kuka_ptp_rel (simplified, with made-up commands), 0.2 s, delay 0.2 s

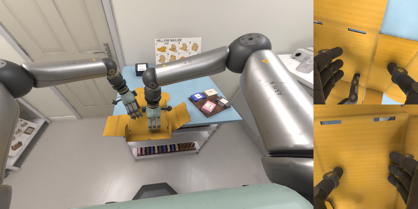R joints 107 12 -114 101 -67 13 -2, 487 -26 20, -1 0 -100, -100 0 1, 80, tips 0 -50 145, 23 48 146, 0 48 146, -23 47 146. L joints 103 24 -115 81 -58 36 -25, 564 68 38, -21 -37 -90, 97 0 -22, 77, tips 0 47 145, 23 -47 147, 0 -47 146, -23 -48 147. Torso joints 684. Base. Head -6 47. Camera 131 -7 551, 68 -7 -73, -10 -99 0

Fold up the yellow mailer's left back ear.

R: PTP_REL {A1 -0.01, A2 0.07, A3 -0.01, A4 0.05, A5 0.03, A6 -0.03, A7 -0.02}
R: GRIP(79.4)
L: PTP_REL {A1 -0.71, A2 5.12, A3 2.61, A4 0.28, A5 2.60, A6 2.42, A7 -1.38}
L: GRIP(113.1)
L: SET_thumb({thumb_x 0.0, thumb_y 6.1, thumb_z -0.5})
L: SET_index({index_x 0.0, index_y -6.4, index_z 0.1})
L: SET_middle({middle_x 0.0, middle_y -7.4, middle_z 0.7})
L: SET_ring({ring_x 0.0, ring_y -6.9, ring_z 0.1})
